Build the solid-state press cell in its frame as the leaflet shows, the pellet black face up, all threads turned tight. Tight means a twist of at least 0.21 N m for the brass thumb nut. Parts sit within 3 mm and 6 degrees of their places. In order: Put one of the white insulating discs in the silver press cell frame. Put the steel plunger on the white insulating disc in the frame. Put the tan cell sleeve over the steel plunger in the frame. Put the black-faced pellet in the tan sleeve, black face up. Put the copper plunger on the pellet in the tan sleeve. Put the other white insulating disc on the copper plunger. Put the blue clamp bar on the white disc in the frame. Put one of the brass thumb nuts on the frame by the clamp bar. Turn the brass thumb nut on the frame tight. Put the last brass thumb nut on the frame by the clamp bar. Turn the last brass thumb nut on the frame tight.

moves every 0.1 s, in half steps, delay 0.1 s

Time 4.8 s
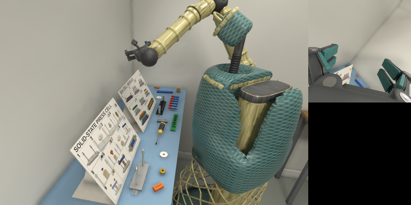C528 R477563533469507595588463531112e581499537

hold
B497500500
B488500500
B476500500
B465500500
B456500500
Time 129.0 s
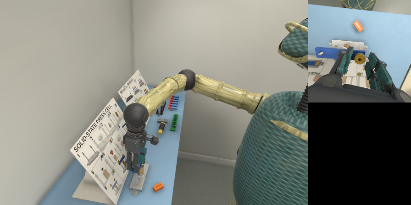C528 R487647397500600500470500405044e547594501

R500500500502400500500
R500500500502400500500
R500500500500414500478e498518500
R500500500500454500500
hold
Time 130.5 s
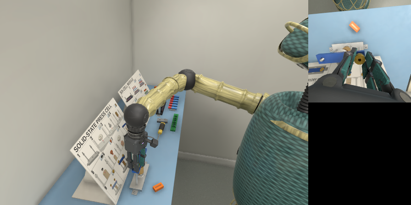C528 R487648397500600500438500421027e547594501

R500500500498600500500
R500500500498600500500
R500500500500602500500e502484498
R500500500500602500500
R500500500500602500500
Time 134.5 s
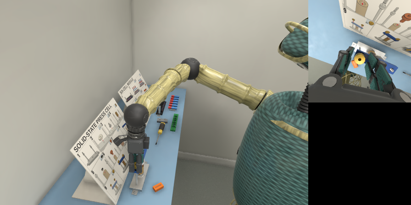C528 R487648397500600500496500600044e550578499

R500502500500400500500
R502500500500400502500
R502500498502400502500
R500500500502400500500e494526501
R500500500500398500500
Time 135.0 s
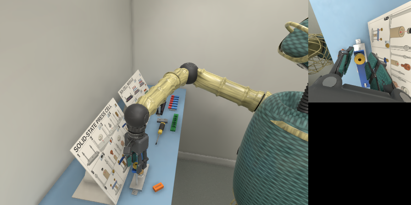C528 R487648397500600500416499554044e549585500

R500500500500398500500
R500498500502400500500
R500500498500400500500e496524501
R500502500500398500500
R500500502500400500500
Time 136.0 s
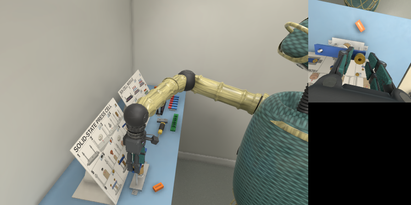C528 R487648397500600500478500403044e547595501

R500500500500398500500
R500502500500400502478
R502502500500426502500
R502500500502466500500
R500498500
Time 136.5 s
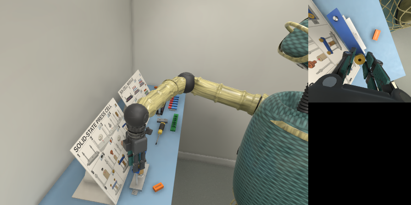C528 R487648397500600499555500417027e547598501

hold
R500498500500528500500e500502500
R500498500500570500493
R500498500498594500504
R500498500498600500500e502488502
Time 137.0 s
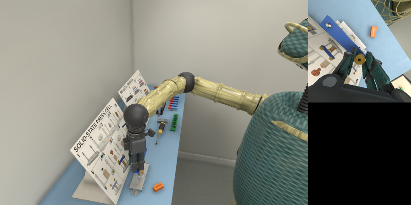C528 R487648397500600500525500403027e547598501

R500498500500602500500
R500498500500602500500e502490502
R500498500498602500500
R500498500498602500500
R500498500500602500500
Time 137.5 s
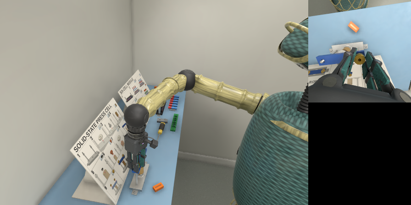C528 R487648397500600500435500424027e547594501

R500498500500602498500e502486500
R500498500498602500500
R500498500500600500500
R500498500500600500500
R500498500500602500500e504480499
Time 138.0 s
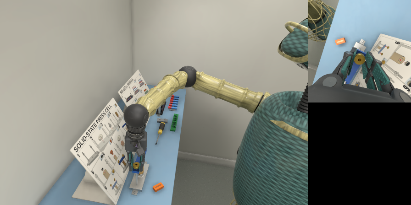C528 R487648397500600500401500510027e548589500

R500498500500602500500
R500498500500602500500
R500500500500602500500e504480498
R500500500498602500500
R500500500498602500500
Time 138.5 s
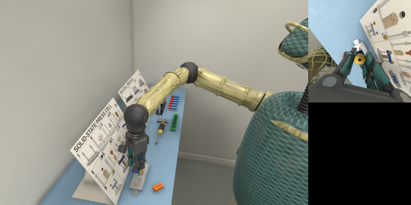C528 R487648397500600500452500588027e549583499

R500500500500602500500
R500500498500598498500e503476494
R500500500500576498500
R500500500500548500500
R500500500500536500500
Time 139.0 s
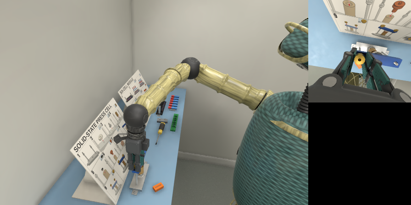C528 R487648397500600500533500595027e550577498

R500500500500534500500
R500500498500534500500
R500500498500534500500
R500500498500540500500e502492500
R500500498500564500500
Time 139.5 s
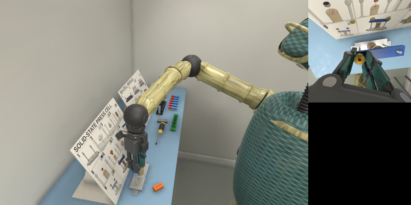C528 R487648397500600500562499578027e550573497

R500500498498590500500
R500500498498602500500
R500500498500604500500e509464489
R500500498500578500500
R500500498500534500500
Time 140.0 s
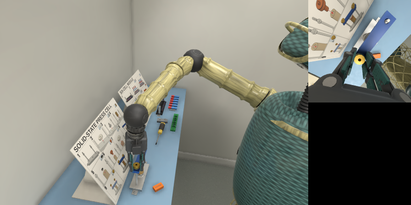C528 R487648397500600500600500505027e552566495

hold
R500500498500500500500
hold
R500500498500500500514
R500500498500496500500
R500500498500492500514
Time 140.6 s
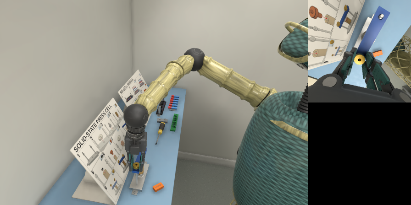C528 R487648397500600500600500497030e552564494

R500498500500466500500
R500498502500426500500
R500500502500402500500
R500500500500394502500e492542513
R500500500500394502500
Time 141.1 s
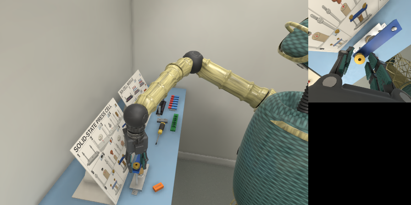C528 R487648397501600500590500544044e551569496

R500500500502396500500
R500500500502400500500
R500500498500400500500
R500500500500400500500e495534509
R500500502500400502500
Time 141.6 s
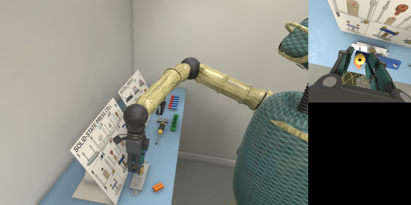C528 R487648397500600500513500599044e550578498

R502502502500398502500
R502500500500398500500
R500500498502400500500e494526501
R498500498502400500500
R500500500500400500500
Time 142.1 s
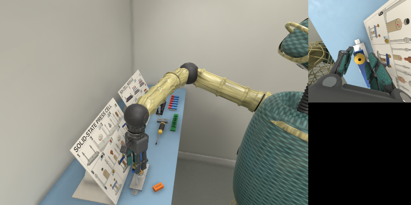C528 R487648397500600500426500568044e549585500

R502500500500398500500
R500500500500398502500e496520501
R500500500500400502500
R500500500502400500500e496524501
R500498500502398500500
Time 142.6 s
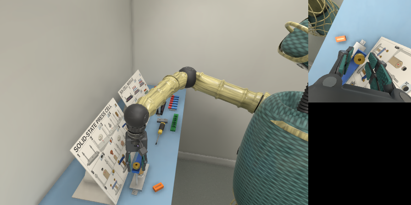C528 R487648397500600500402499478044e548591501

R500500500500398500500
R500500500500400500500
R500500500500400500500
R500500500502400500500e498516500
R500500500502398502500
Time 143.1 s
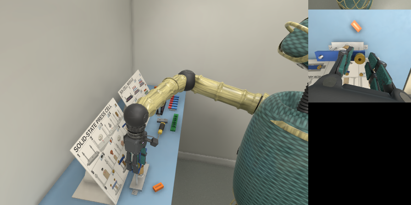C528 R487648397500600499462500408044e547595501

R500500498500398502500
R502500500500400500500
R502500500500412500478e498512498
R500500500500450500500
hold
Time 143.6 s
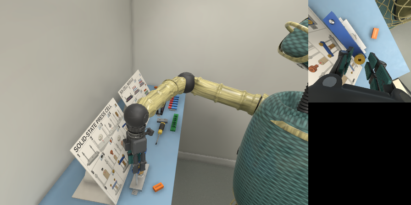C528 R487648397500600500551500414038e547599501

hold
R500500500500514500500
R500500500500552500492
R500500500500586500500e500492498
R500500500500598500500
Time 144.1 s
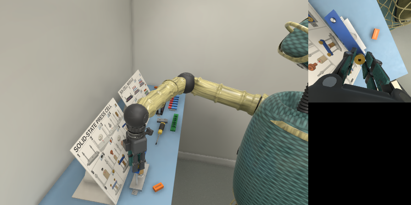C528 R487648397500600500541500409027e547598501

R500500500500602500500
R500500500500602500500e502490502
R500500500500602500500
R500500500498602498500
R500500500498600500500
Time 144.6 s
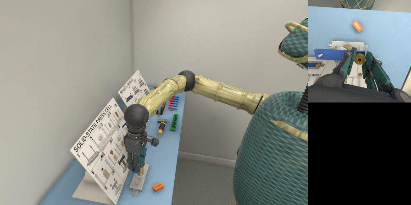C528 R487648397500600500449500414027e547595501

R500500500500600500500e502486500
R500500500500602500500
R500500500500602500500
R500500500500602500500
R500500500498602500500e502484498
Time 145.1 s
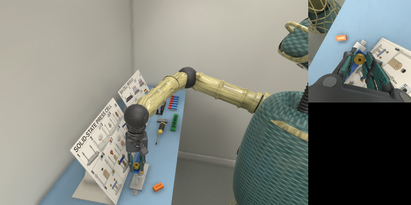C528 R487648397500600500400500493027e548590500

R500500500498602500500
R500500500498602500500
R500500500500602500500e504482499
R500500500500602498500
R500500500500602498500
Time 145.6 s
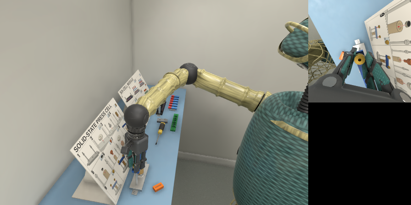C528 R487648397500600500438500578027e549585500

R500500500500600500500
R500500500500600500504e506476499
R500500500500602500500
R500500500498602500500
R502500500498602500500
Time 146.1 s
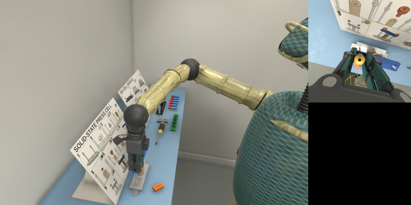C528 R487648397500600500528500596027e550578498

R502500498500602500500e505472493
R502500498500602500500
R502500498498604500500
R502500498498604500500
R500500498500574500500
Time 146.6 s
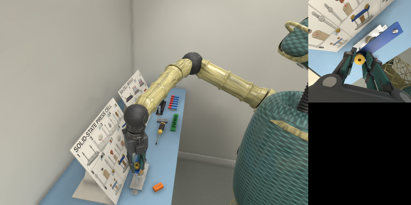C528 R487648397500600500595500530027e551569496

R500500498500530500500
hold
hold
R500500498500496500514
R500500498500486500517
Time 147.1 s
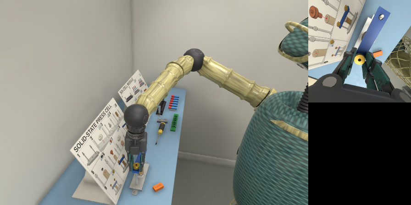C528 R487648397500600500600500497027e552565495

R500500498500450500500e495526509
R500500500500414500500
R500500502500400500500
R500498500500396500500
R500500500500396500500
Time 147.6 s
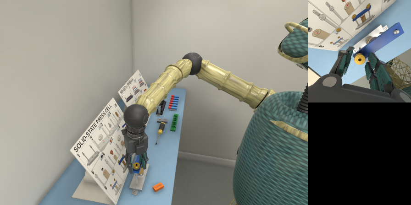C528 R487648397500600500586500550044e551571497

R500500500502396500500e493538511
R500500500500396502500
R500502500500398500500
R500500500502398500500
R500500500502396502500
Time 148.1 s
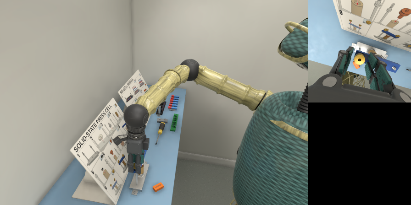C528 R487648397500600500506500600044e549580499

R502500500500396500500e497528506
R502500500500398500500
R500500500500396500500
R500500500500396500500
R500500500500398500500e496526502
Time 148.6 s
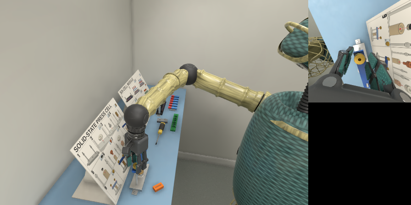C528 R487648397500600500420500559044e548586500

R500500500502398502500
R500500500500396502500
R500500498500396500500
R500500500502396500500e496524501
R500500500502396500500
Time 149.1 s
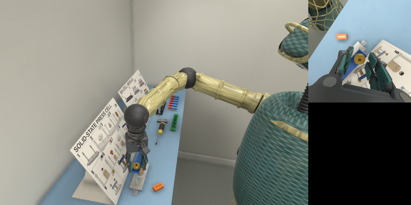C528 R487648397500600500406500466044e548592501

R500500500500400500500
R500500500500402500500
R500498500500400502500
R500500500500400502500e498518500
R500500500502402500500
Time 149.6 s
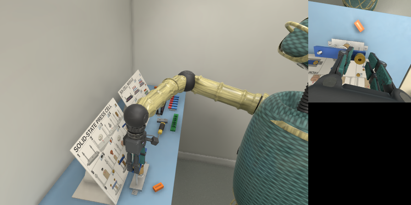C528 R487648397500600500474499403044e547596501

R500500500502402500500
R500500498500416500472
R502500500500454500500
hold
hold
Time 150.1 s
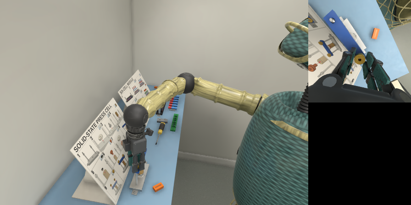C528 R487648397500600500548499412027e547599501

hold
hold
R500500500500544500500e500500500
R500500500500586500500
R500500500500602500500
R500500500500602500500e502490502
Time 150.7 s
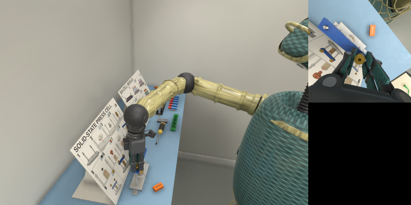C528 R487648397500600500518500402027e547598501

R500500500500602500500
R500500500500602500500
R500500500500602500500
R500500500498602500500e502490502
R500500500498602500500
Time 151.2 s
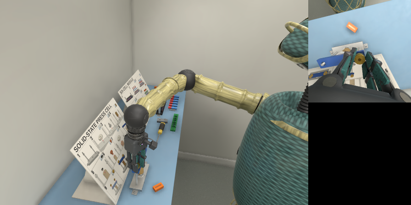C528 R487648397500600500429500429027e547594501

R500500500498602500500
R500500500498602500500
R500500500500602500500e502486498
R500500498500602500500
R500500498498602500500
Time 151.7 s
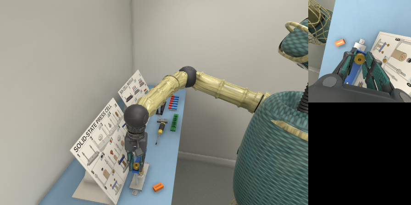C528 R487648397500600500402500518027e548590500

R500500498498602500500
R500500498500584500500e502486498
R500500498500556500500
R500500498500538500500
R500500498500534500500
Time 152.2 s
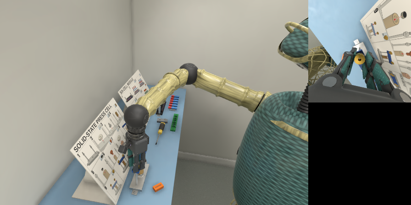C528 R487649397500600500446500584027e548585500

R500500498500534500500
R500500500500534500500
R500500500500534500500
R500500498498534500500
R500500498498532500500
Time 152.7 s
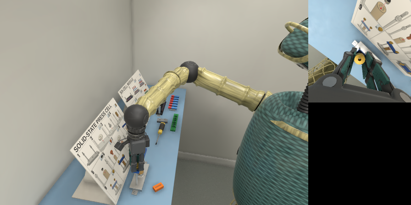C528 R487649397500600501476499597027e549582499

R500500498500532500500
R500500498500534500500e500498500
R500500498498534500500
R500500500498534500500
R500500500500534500500
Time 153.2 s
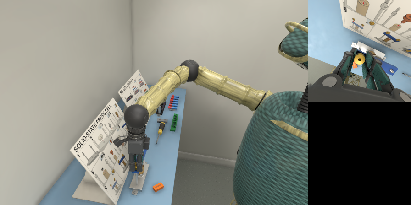C528 R487649397500600500507500600027e549580499

R500500500500536500500
R500500498500540500500
R498500498500542500500
R498500500498536500500
R500500500500484500500
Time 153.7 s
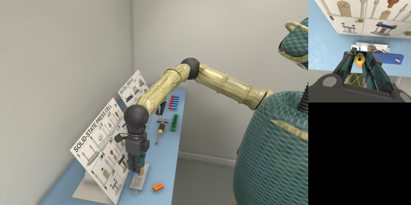C528 R487649397500600501541499591027e550577498

hold
hold
hold
hold
R502500500500504500500
R502500500500510500500
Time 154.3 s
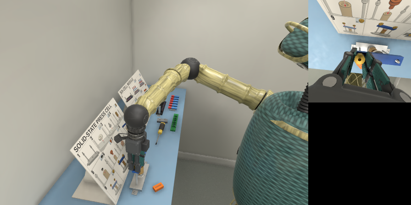C528 R487649397500600500536500593026e550577498

R502500500500514500500
R502500500500516500500
R502500500500512500500
R502500500500508500500
R502500500500508500500
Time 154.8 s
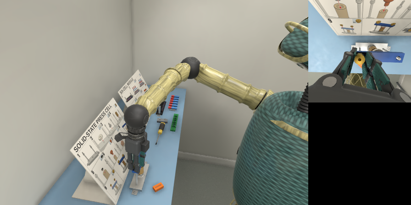C528 R487649397500600500544500590026e550576498

R502500500500508500500
R502500500500506498500
R502500500500506498500
R502500500500508500500
R502500500500508500500
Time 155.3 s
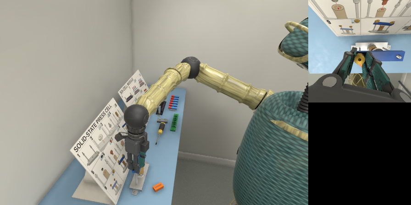C528 R487649397500600500548500588026e550576498

R500500500500498500500
hold
hold
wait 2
R502500500500498500514
hold
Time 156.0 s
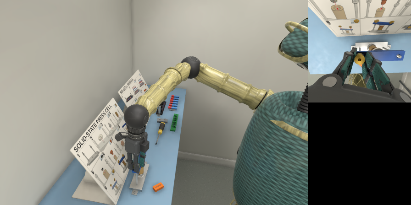C528 R487649397500600500549500587026e550576498

hold
hold
R500492500
R502472500
R514456498
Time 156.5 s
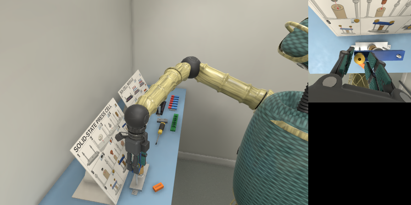C528 R487648397500600500548500588040e550575498

R540456495
R566466494
R590486493
R592498492e519490526
R576498492
